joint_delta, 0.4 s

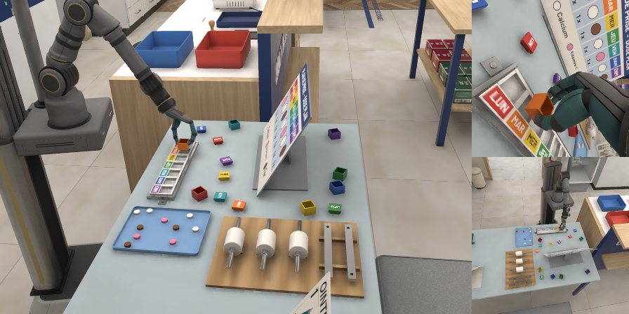R joints 16 23 7 129 -114 24 103, 457 -128 895, -8 -36 -93, 98 -22 0, 29, tips 13 18 104, 18 60 105, 3 60 105. Torso joints 582. Base. Camera 570 -1571 1682, 3 86 -51, 100 -7 -5

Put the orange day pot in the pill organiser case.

R507524507497461513540485t501515496i499490497m500495498
